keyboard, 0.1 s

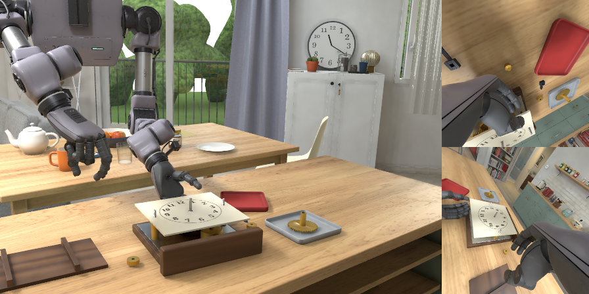R -270 270 885, 0 100 0, 95 0 -31, 40, tips 15 19 124, 23 74 125, 5 74 125, -11 40 66, -27 38 59. L -51 377 1073, 75 -6 -66, -4 -100 4, 16, tips 15 -31 124, 22 -62 125, 5 -62 125, -12 -63 122, -32 -64 109. Base. Camera 1301, 1 23 97, 100 -2 0

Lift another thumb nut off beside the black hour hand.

R> x1 L> d6 s6
